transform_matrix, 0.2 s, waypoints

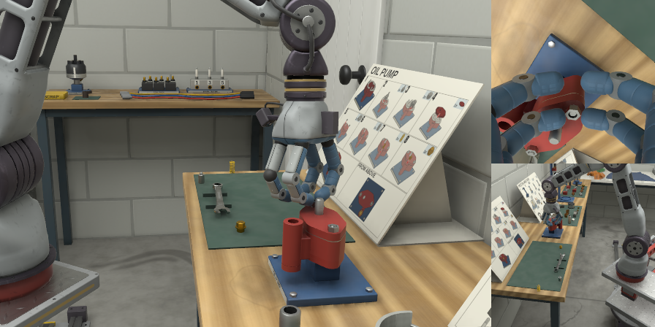R 455 -493 94, -10 -7 -99, 95 -31 -7, 13, tips 19 -15 131, 18 14 131, -18 14 131, -18 -15 131. Camera -215 -723 343, 87 42 -26, 44 -90 2
matrix: 0.297 0.950 -0.100 0.455 0.949 -0.305 -0.074 -0.493 -0.101 -0.073 -0.992 0.094; gripper: 0.013; thumb: 0.019 -0.015 0.131; index: 0.018 0.014 0.131; middle: -0.018 0.014 0.131; ring: -0.018 -0.015 0.131

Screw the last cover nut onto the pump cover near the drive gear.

matrix: -0.040 0.994 -0.101 0.449 0.997 0.032 -0.073 -0.491 -0.069 -0.104 -0.992 0.095; gripper: 0.003; thumb: 0.019 -0.009 0.131; index: 0.018 0.009 0.131; middle: -0.018 0.009 0.131; ring: -0.018 -0.010 0.131
